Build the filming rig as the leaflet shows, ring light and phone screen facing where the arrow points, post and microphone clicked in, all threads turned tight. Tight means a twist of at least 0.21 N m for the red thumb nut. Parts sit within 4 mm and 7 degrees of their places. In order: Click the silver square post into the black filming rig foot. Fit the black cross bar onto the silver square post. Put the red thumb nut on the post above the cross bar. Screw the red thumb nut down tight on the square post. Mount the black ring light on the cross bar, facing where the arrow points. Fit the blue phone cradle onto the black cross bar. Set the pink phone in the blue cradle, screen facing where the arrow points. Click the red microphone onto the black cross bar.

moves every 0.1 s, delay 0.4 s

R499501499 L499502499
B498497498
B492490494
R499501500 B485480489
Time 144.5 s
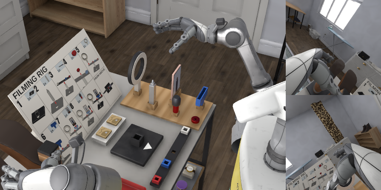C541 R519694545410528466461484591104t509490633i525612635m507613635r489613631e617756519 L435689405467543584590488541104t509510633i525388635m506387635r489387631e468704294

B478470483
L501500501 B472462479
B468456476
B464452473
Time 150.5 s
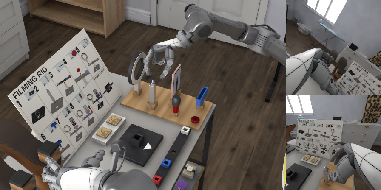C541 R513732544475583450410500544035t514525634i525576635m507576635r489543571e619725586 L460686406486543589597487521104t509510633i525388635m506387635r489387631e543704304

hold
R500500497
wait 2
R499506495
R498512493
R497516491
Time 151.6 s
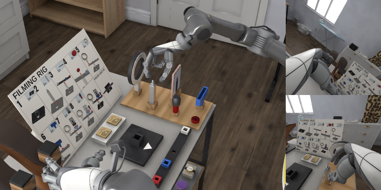C541 R512735542475583450410500544035t514525634i525576635m507576635r489543571e619728586 L460686406486543589597487522104t509510633i525388635m506387635r489387631e543704304

R499506495m500495500
Rt501505500i500495500m500495500
R500502497t501504500i500495500m500495500
Ri500495500m500495500
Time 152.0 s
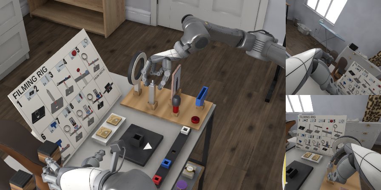C541 R510741539475583449410500544032t515527634i525576635m507575636r489543571e618731584 L460686406486543589597487522104t509510633i525388635m506387635r489387631e543704304

R500500498500500499500t501504500i500495500m500494500
Rt500499500i500495500m500499500
Rt500504499i500498500m500498499
Rt501513496i499496498m500495497r500501497
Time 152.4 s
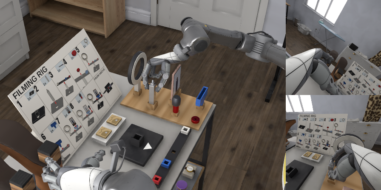C541 R510742538475583450410500544019t516533634i525569635m507568636r489543571e618732584 L460686406486543589597487522104t509510633i525388635m506387635r489387631e543704304

Rt502521493i499493497m500491496r500500497
Rt502521493i498492497r500500497
R501500498t502520494i498491497m499490496r500500497
R501499498t502519494r500500497
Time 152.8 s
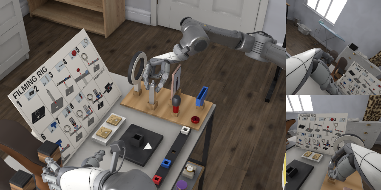C541 R510742538475583450410500544018t516532634i526566636m507566636r489543571e617731584 L460686406486543589597487522104t509510633i525388635m506387635r489387631e543704304

R501492498t502519494r500500497
R500484498t502519494r500501497
R500478497t502519494r500501497
R499477494t501519494r500501497
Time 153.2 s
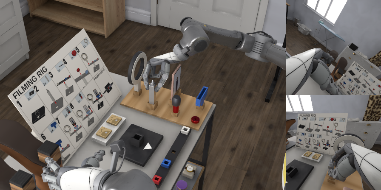C541 R510742538475583450410500544015t516535634i525566635m507566635r489544567e618731584 L460686406486543589597487521104t509510633i525388635m506387635r489387631e543704304

R497480485t501519494r500501497e495497500
R494486476500501500500t501519494i499490497
R490491466t501519494r500501499
R489493458500501500500t501519494r500501499
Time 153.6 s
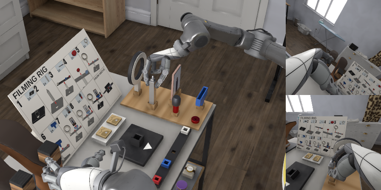C541 R510735538475583450410500544015t516535634i525566635m506566635r489545563e615726585 L460686406486543589597487522104t509510633i525388635m506387635r489387631e543704304

R488494453t501519494
R487496452501501500500t501519494e471504486
R487498454501501500500t501519494
R489499457500501500500t501519494
